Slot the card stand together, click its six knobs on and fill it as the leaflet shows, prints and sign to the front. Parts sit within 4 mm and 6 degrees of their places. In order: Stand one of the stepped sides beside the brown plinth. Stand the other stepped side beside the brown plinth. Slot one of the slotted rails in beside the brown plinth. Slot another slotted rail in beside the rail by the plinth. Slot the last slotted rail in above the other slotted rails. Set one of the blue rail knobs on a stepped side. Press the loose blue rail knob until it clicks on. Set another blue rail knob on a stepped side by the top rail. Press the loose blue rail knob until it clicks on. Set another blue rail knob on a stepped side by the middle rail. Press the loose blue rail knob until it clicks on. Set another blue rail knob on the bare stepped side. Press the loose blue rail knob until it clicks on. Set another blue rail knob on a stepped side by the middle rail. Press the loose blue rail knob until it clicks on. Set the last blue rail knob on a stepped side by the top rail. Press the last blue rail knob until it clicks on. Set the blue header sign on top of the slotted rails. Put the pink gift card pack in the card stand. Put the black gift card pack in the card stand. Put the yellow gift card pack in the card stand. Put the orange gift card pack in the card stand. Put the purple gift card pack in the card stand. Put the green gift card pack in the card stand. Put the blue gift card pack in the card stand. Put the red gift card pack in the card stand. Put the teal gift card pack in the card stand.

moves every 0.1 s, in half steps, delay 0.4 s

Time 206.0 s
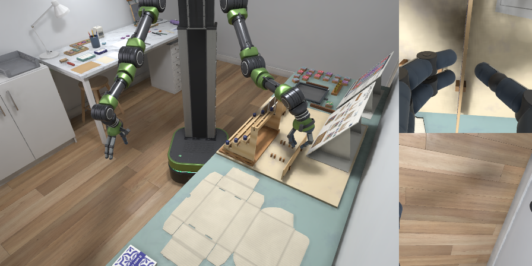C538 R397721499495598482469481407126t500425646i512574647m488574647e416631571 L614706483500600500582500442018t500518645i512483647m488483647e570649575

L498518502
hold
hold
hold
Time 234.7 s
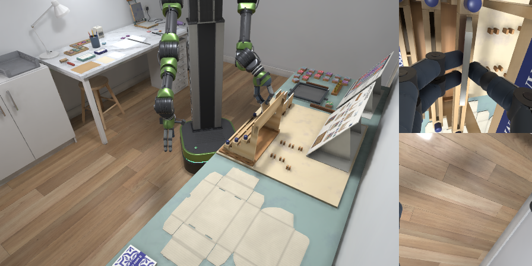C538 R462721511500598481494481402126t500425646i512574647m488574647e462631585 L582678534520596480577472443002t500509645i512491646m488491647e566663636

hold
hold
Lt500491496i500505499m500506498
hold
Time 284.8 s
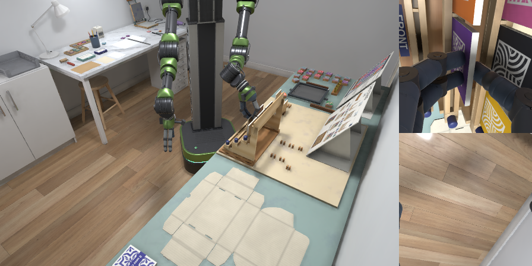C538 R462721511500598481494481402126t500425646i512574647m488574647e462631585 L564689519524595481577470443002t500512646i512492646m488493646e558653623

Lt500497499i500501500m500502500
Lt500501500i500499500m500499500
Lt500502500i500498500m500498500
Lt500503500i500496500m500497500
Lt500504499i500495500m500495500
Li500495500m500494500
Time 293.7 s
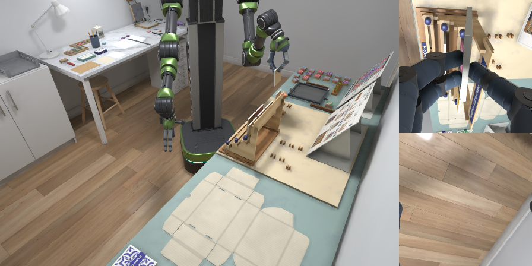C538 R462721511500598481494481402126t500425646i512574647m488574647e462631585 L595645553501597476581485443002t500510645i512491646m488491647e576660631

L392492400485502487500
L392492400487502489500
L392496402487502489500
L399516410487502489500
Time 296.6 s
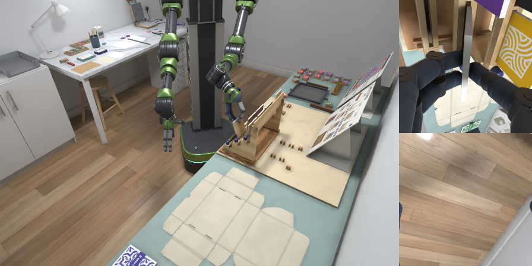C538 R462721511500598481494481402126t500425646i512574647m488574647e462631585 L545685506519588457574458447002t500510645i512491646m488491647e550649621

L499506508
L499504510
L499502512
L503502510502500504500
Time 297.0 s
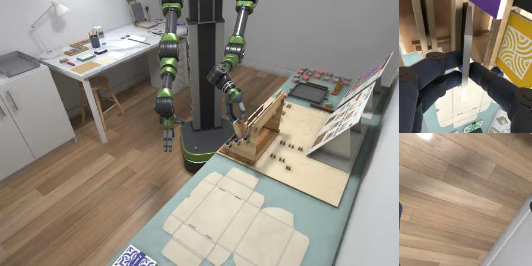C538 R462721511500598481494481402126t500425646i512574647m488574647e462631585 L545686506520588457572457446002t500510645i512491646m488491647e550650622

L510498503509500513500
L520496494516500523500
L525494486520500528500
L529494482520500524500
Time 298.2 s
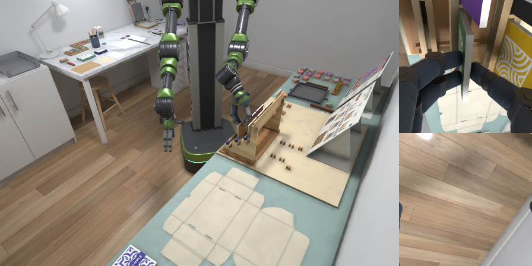C538 R462721511500598481494481402126t500425646i512574647m488574647e462631585 L550688503509594469576473441002t500510645i512490646m488492646e554643615

hold
hold
Lt500493497i500505498m500504499
L502500502500500500500t500498499i500502500m500501500
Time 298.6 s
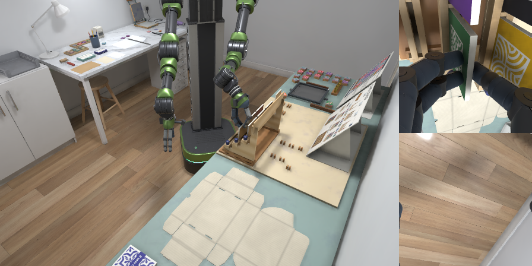C538 R462721511500598481494481402126t500425646i512574647m488574647e462631585 L551689501515593468574467442002t500511646i512490646m488492646e553641613

Lt500501500i500499500m500499500
Lt500502500i500497500m500497500
Lt500503500i500496500m500496500
L502498504t500504499i500495500m500495500
Lm500495500
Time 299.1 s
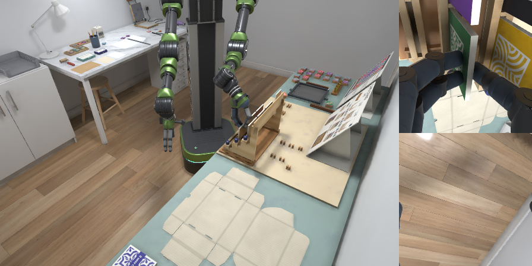C538 R462721511500598481494481402126t500425646i512574647m488574647e462631585 L551689501516593467574467442003t500511646i512490646m488492647e553642613

Li500499500
L502492504
L505468510i500500501
L508444521502500502500t500499500
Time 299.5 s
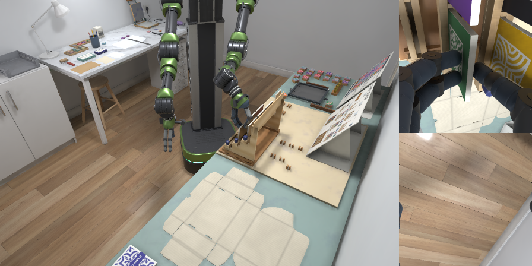C538 R462721511500598481494481402126t500425646i512574647m488574647e462631585 L551689501516593467574467442010t500515646i512487646m488489647e553641613

L521438557504498504500
L534448594508498503500
L544472625510496505500
L549492641513496507500
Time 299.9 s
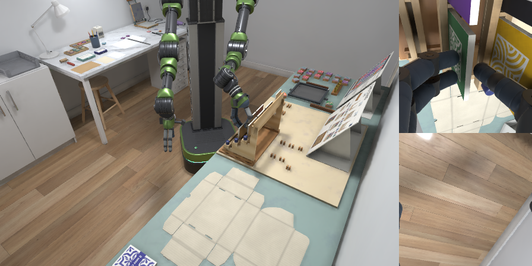C538 R462721511500598481494481402126t500425646i512574647m488574647e462631585 L551688501516593467574467442014t500517645i512485646m488485647e553642614

L552510646515496507500
L552520648515496507500
L558526646515498507500
L563530641515498507500
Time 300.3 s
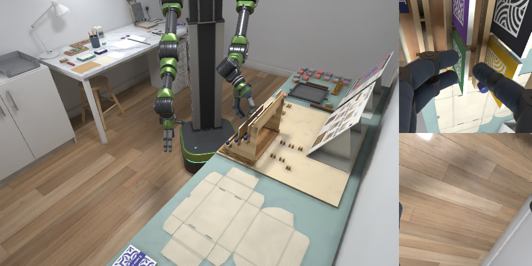C538 R462721511500598481494481402126t500425646i512574647m488574647e462631585 L555680512514594470576470442014t500516645i512485647m488485647e556651621

L575530634515498507500
L585532630515496507500
L596532621515496507500
L603532612515496507500
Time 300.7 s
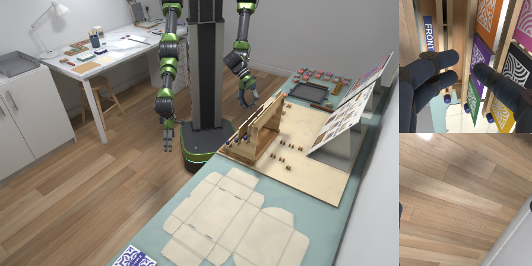C538 R462721511500598481494481402126t500425646i512574647m488574647e462631585 L563682535511597477578477441014t500516645i512485647m488485647e561663637

L613530603515498507500
L618530597514498505500
L622532593514498505500
L621532589514498505500
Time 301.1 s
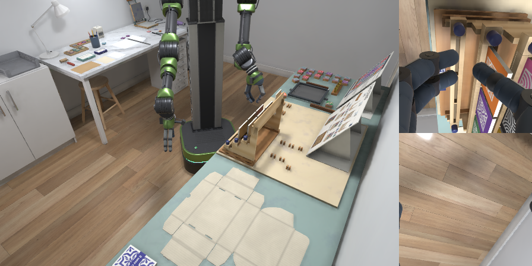C538 R462721511500598481494481402126t500425646i512574647m488574647e462631585 L575687555507598484579484441014t500516645i512485647m488485647e568671653

L617534585512498505500
L606536576510498505500
L587538563508498505500
L564534547506498504500
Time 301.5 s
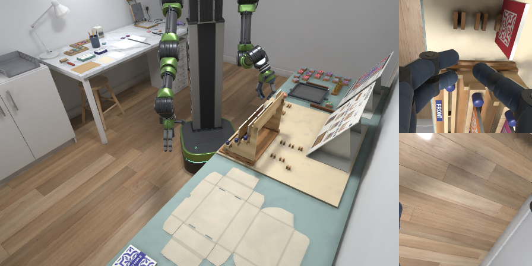C538 R462721511500598481494481402126t500425646i512574647m488574647e462631585 L593692571504600492580492441014t500516645i512485647m488485647e573675664

L539526531
L519514517
hold
hold
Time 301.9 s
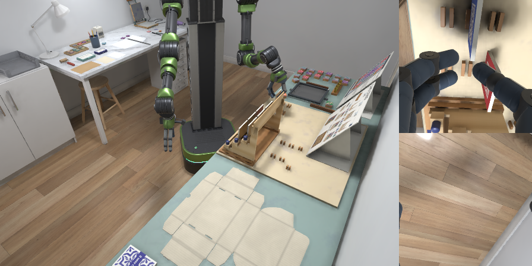C538 R462721511500598481494481402126t500425646i512574647m488574647e462631585 L610698583501600498581498442014t500516645i512485647m488485647e576676672

hold
hold
hold
hold
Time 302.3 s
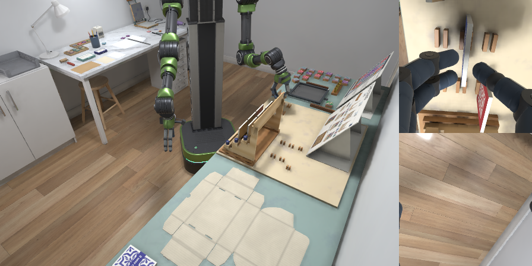C538 R462721511500598481494481402126t500425646i512574647m488574647e462631585 L615701586500600500581500442014t500516645i512485647m488485647e576676674

L498500500
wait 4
L500512502
L502526502
L502534502502502500500
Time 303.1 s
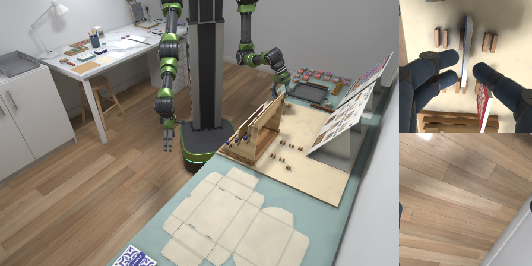C538 R462721511500598481494481402126t500425646i512574647m488574647e462631585 L615702586500600500581500442014t500516645i512485647m488485647e576676674

L502534502
L500530502
L500526502
hold
hold
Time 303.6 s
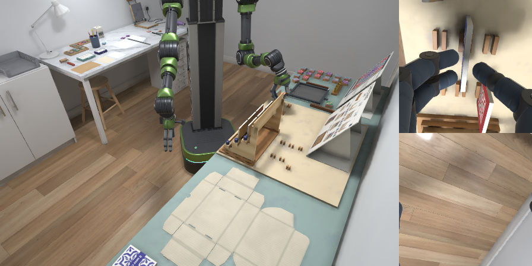C538 R462721511500598481494481402126t500425646i512574647m488574647e462631585 L615704586500600500581500442014t500516645i512485647m488485647e576676675

L500502502
hold
hold
Lt500495500i500506500m500505500
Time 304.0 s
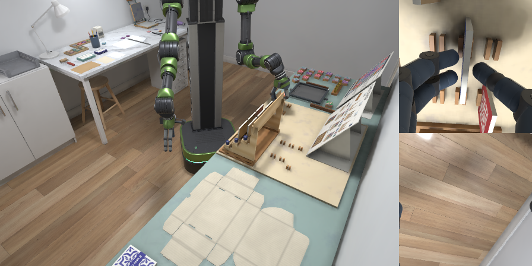C538 R462721511500598481494481402126t500425646i512574647m488574647e462631585 L615709586500600501581500441014t500516645i512485647m488485647e575676676

hold
Lt500495500i500506500m500505500
Lt500495500i500506500m500505500
Lt500499500i500501500m500505500
Li500502499m500501500
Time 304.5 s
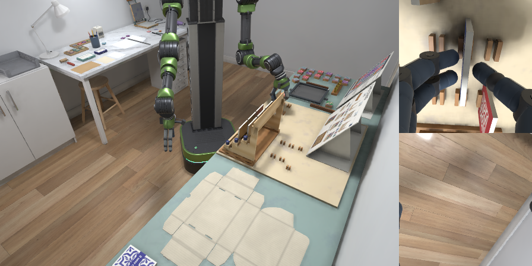C538 R462721511500598481494481402126t500425646i512574647m488574647e462631585 L615709586500600501581500441012t500515645i512486647m488486647e575676676

Lt500496498i500504498m500503498
Lt500492496i500507497m500504497
Lt500490496i500508497m500506497
hold
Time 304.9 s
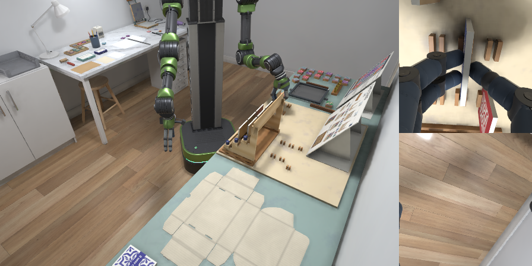C538 R462721511500598481494481402126t500425646i512574647m488574647e462631585 L615709586500600501581500441003t500511646i512491648m488491647e575676676

hold
hold
hold
L500496500
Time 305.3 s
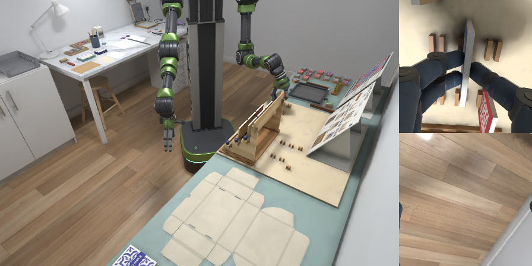C538 R462721511500598481494481402126t500425646i512574647m488574647e462631585 L615709586500600501581500441002t500510645i512491647m488491646e575676676

L500480500
L498452500
L488420501498500498500
L472392500496500496500
L446386496493498493500
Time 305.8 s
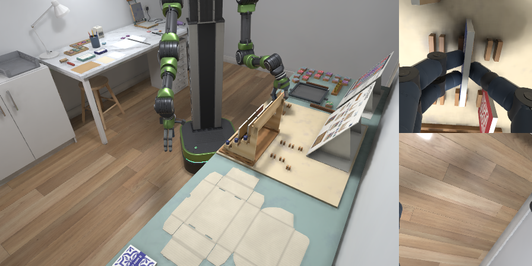C538 R462721511500598481494481402126t500425646i512574647m488574647e462631585 L615709586500600501581500441002t500510645i512491647m488491646e575676676

L413398491489498491500
L385422487487498487500
L362450483485500485500
L355470473485500483500
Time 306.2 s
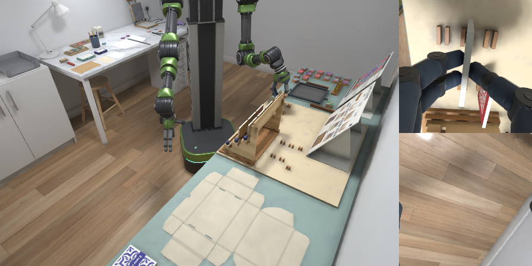C538 R462721511500598481494481402126t500425646i512574647m488574647e462631585 L613697586501600499581498441001t500510645i512491647m488491646e576676674

L356484457482500481500
L368490434480500481500
L383494411480500481500
L399496392480500481500
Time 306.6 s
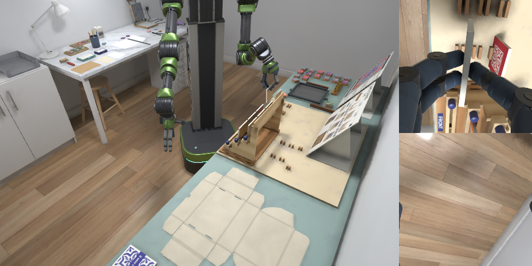C538 R462721511500598481494481402126t500425646i512574647m488574647e462631585 L595685583509599492581488442001t500510645i512491647m488491646e573676672

L414500380481502483500
L426512379483502483500
L439530388485502485500
L453546411487502489500
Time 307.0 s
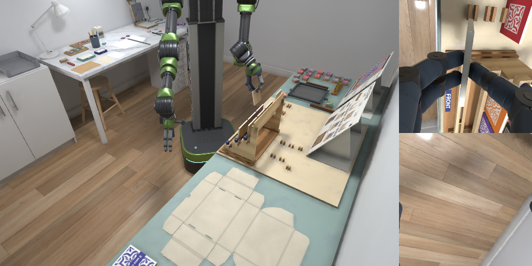C538 R462721511500598481494481402126t500425646i512574647m488574647e462631585 L575684572520596482579474445001t500510645i512491647m488491646e569675668

L469556442491502493500
L486550471494500496500
L495532488
L500516498
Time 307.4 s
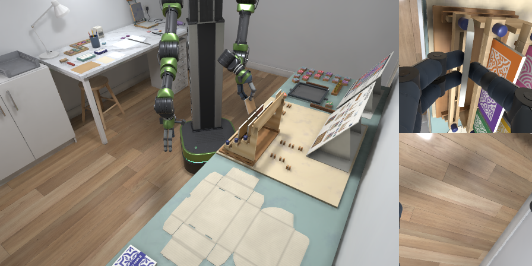C538 R462721511500598481494481402126t500425646i512574647m488574647e462631585 L564686553529592474576462447001t500510645i512491647m488491646e562672655

hold
hold
hold
hold
